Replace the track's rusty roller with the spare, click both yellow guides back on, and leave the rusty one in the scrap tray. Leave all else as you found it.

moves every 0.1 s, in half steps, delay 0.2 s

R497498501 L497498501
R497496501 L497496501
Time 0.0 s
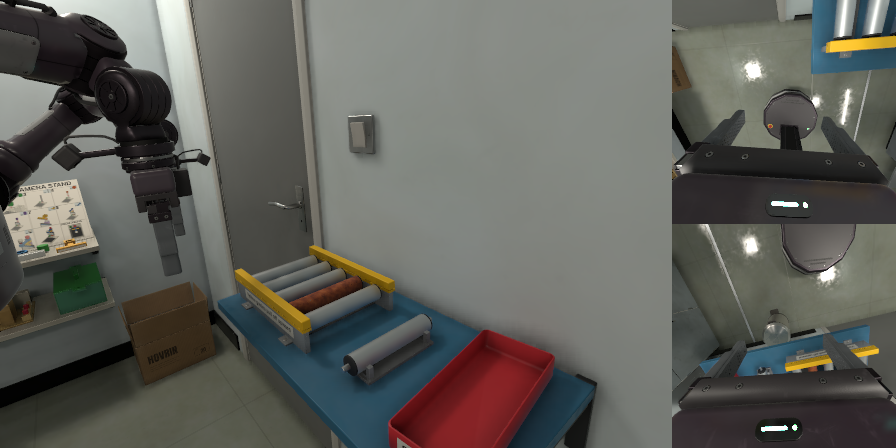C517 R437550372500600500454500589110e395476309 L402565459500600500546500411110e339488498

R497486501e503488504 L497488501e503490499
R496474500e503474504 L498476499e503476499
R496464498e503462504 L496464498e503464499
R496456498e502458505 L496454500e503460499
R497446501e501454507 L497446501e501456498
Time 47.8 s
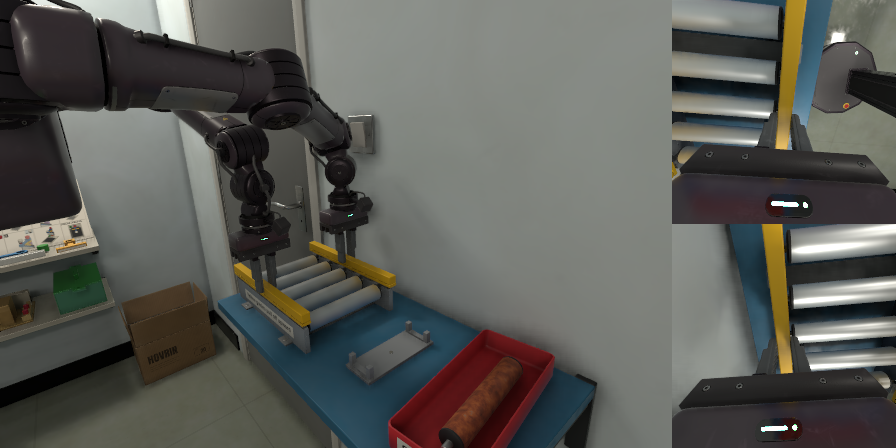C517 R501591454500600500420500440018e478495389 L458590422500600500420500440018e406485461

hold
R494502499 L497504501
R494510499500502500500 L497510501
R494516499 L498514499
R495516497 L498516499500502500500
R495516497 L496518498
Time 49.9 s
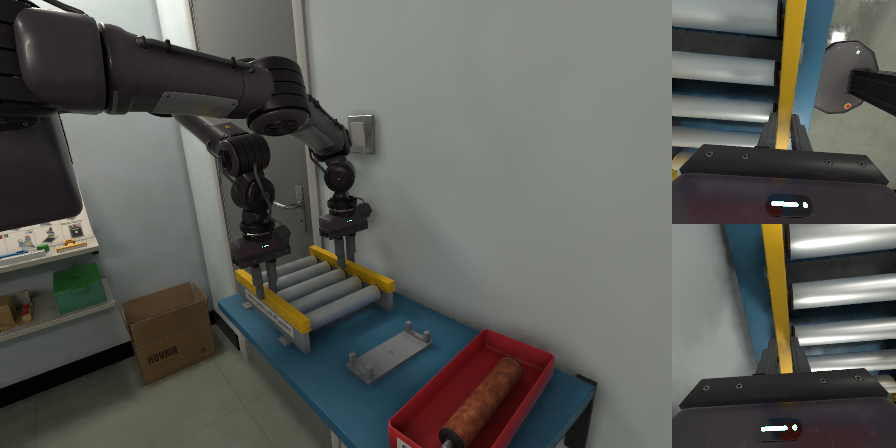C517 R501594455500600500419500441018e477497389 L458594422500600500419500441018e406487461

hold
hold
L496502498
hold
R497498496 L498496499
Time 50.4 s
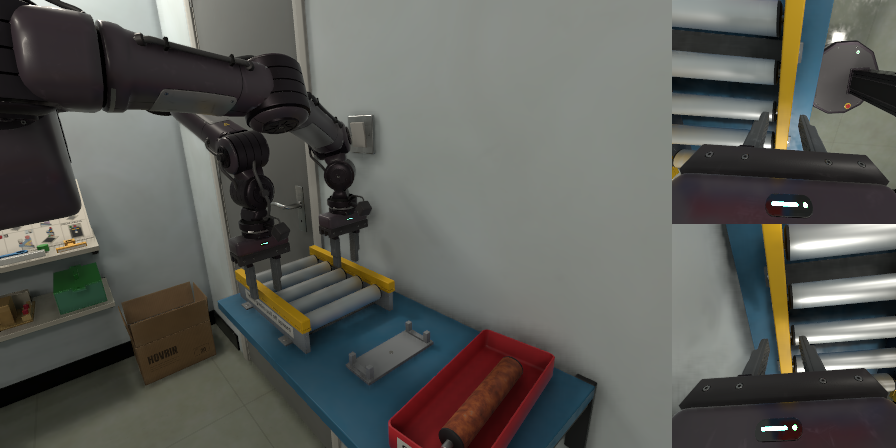C517 R501593455500600500419500441042e477497389 L458593422500600500419500441042e406486461

R497488496 L498484499
R496472495 L491466500500500500528
R493456492 L477448502
R490452472500500500528 L452444507
R485456445e543456443 L422456512e455464549
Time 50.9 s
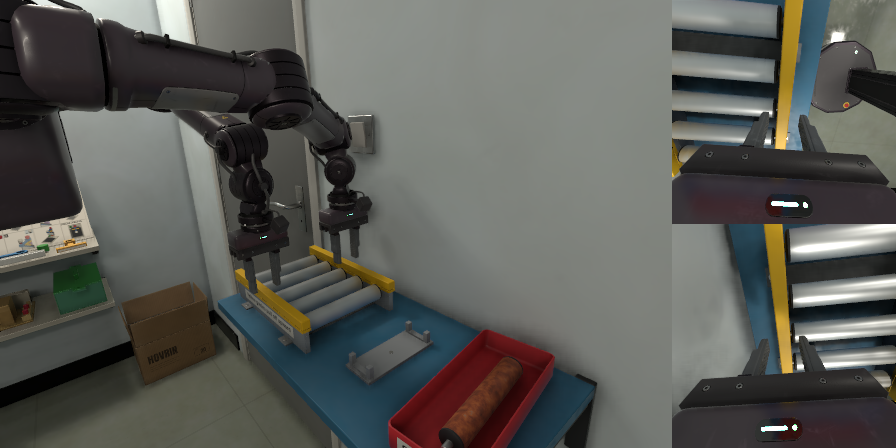C517 R501589455500600500419500441042e478495388 L457588422500600500419500441042e406485462

R482464426e550456429 L410468513
R479470418 L415474513
R481476423 L435480509
R484482435e517472450 L459488506
R487486455 L479492502
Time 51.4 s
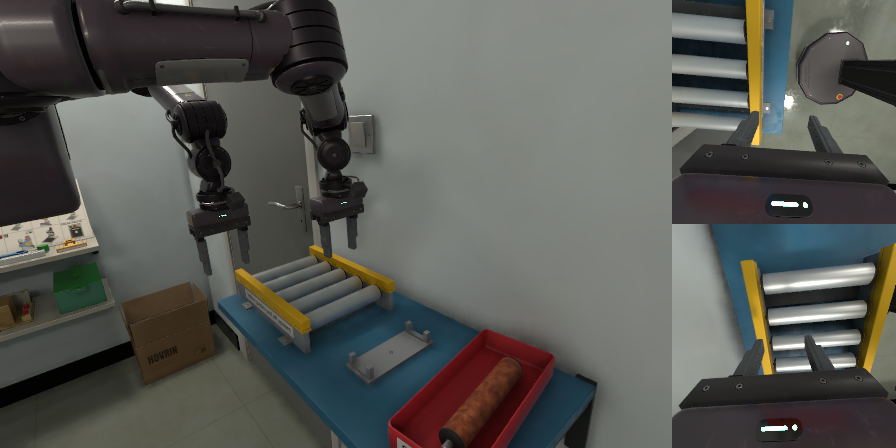C517 R498579438501600500419501441065e490485370 L437578426501600500419500441070e394476474

R492490471 L490496502
R495496484
hold
R496498498
hold
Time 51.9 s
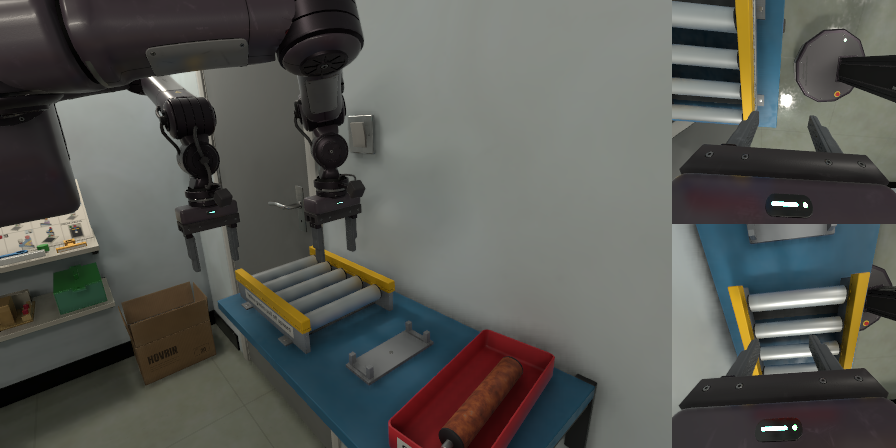C517 R496576428500600500419500441070e494480359 L434576426500600500419500441070e391474477

hold
hold
hold
R499498502
hold
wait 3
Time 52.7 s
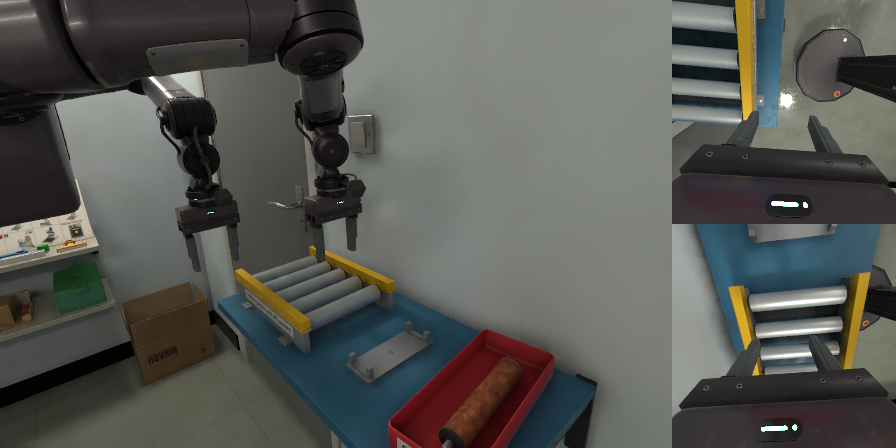C517 R496576429500600500419500441070e494480360 L434576426500600500419500441070e391474477

hold
hold
hold
hold
hold
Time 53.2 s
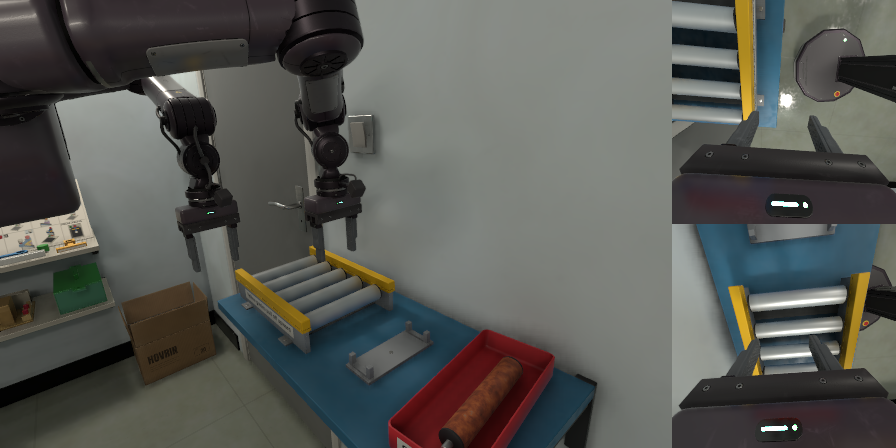C517 R496576429500600500419500441070e494480360 L434576426500600500419500441070e391474477

hold
hold
hold
hold
hold
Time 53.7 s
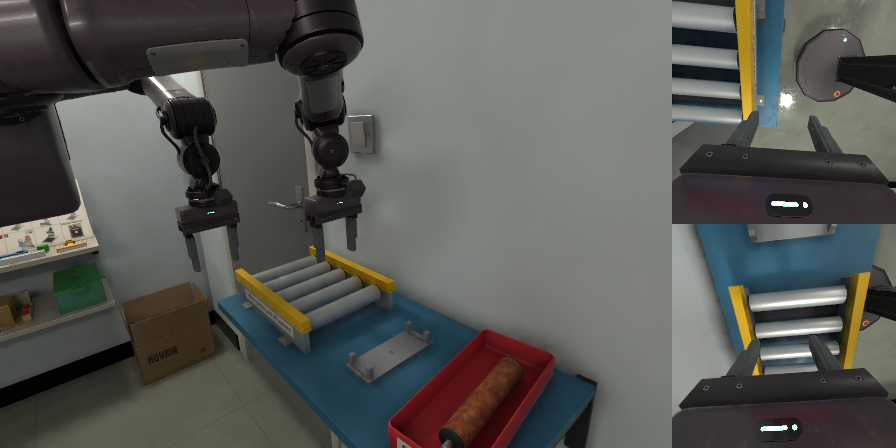C517 R496576429500600500419500441070e494480360 L434576426500600500419500441070e391474477

done
